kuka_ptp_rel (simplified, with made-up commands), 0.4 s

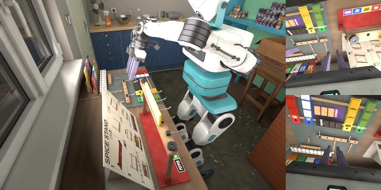R joints 100 59 -94 120 78 -82 65, 476 -248 170, 34 -1 -94, 4 100 0, 24. L joints 119 7 -104 90 100 -77 79, 492 -32 242, 34 -1 -94, 4 100 0, 24. Torso joints 353. Base. Camera 605 701 664, -19 -78 -60, -97 26 -3

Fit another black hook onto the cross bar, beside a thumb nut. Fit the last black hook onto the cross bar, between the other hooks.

R: PTP_REL {A1 -7.48, A2 8.37, A3 -4.66, A4 -6.82, A5 -5.90, A6 11.92, A7 -12.34}
L: PTP_REL {A1 -9.95, A2 -14.36, A3 -5.35, A4 -13.73, A5 -5.31, A6 5.98, A7 2.45}
SET_torso({t1 -1.6})
